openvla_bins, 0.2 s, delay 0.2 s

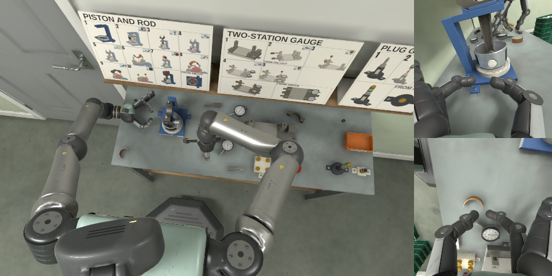R -3 43 1273, -1 27 96, -8 -96 26, 11, tips 0 -17 144, 23 100 131, 0 12 145, -23 102 130. L -254 -105 1326, 98 9 17, -9 100 2, 22, tips 0 21 129, 23 -103 129, 0 -19 131, -23 -99 132. Base. Camera 1307, 0 -27 -96

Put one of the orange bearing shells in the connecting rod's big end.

131 130 134 128 128 128 32 128 128 128 128 128 128 128 128 128 128 128 128 128 128 128 128 128 128 45 128 128 128 128 128 128 128 128 128 128 128 128 128 128 128
